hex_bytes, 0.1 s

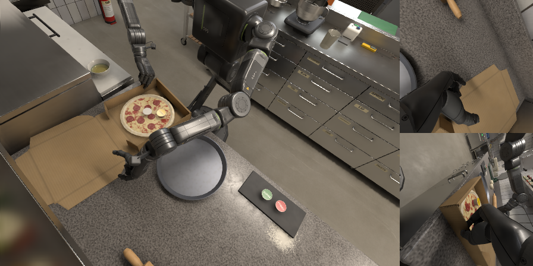R -198 720 694, -31 88 -37, 76 -1 -65, 0, tips 15 41 124, 16 53 126, 6 44 65, -10 41 58, -21 41 53. L -213 670 251, -87 40 28, -14 -76 64, 54, tips 15 0 124, 15 -94 125, 6 -44 74, -10 -40 66, -21 -39 60. Base. Camera 765, 10 85 52, 99 -12 0

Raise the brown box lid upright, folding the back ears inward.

7DF7CE8127FA8017DDFED8008008008008008008008008008008008008008008008008008008008008006F7800800800800800800800800800800800800800800800800800800
